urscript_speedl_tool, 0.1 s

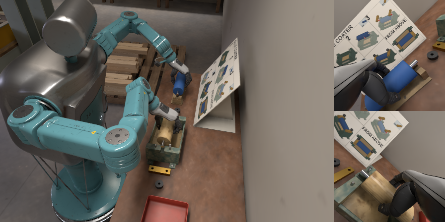R 17 675 617, 0 100 0, 98 0 -20, 43, tips 15 17 124, 23 74 125, 7 74 126. L 84 700 961, 0 100 -1, -98 0 20, 44, tips 15 -17 124, 24 -77 125, 6 -76 126. Base. Camera 767, 1 68 73, 100 -2 0

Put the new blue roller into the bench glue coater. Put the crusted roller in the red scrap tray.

speedl(in_tool([-0.057, 0.007, -0.119, 0.00, 0.00, 0.00]), a=5) # right
rq_move(180) # right
set_thumb([0.000, 0.000, 0.000]) # right
set_index([0.000, 0.000, 0.000]) # right
set_middle([0.000, 0.000, 0.000]) # right
speedl(in_tool([0.033, -0.003, -0.150, 0.00, 0.00, 0.00]), a=5) # left
rq_move(177) # left
set_thumb([0.000, 0.000, 0.000]) # left
set_index([0.000, 0.000, 0.000]) # left
set_middle([0.000, 0.000, 0.000]) # left
set_base([0.000, 0.000, 0.00])
